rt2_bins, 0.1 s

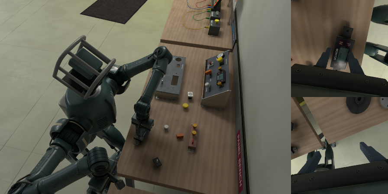R 328 -348 244, 1 0 -100, 0 -100 0, 110. L 303 44 56, 0 0 -100, -100 6 0, 48. Base. Camera 595 -599 1107, -27 62 -73, 92 40 0

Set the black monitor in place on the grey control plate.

0 128 128 128 128 128 128 0 126 132 129 128 128 127 89 128 128 128
